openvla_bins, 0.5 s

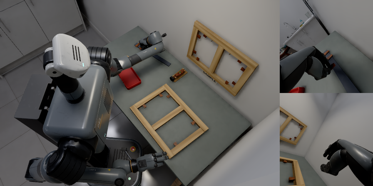R 112 318 1048, 80 3 60, 57 -36 -74, 25, tips 17 26 123, 25 67 124, 6 68 124, -13 40 67. L 50 -326 1523, 5 50 86, 67 62 -40, 2, tips 17 -37 122, 24 -55 123, 6 -57 124, -14 -43 57. Base. Camera 1226, -5 -49 -87

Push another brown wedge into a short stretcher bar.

128 128 128 128 128 128 67 128 128 128 128 128 128 128 128 128 128 128 128 165 205 85 130 162 184 0 128 128 128 128 128 128 128 128 128 128 128 128 128 128 128
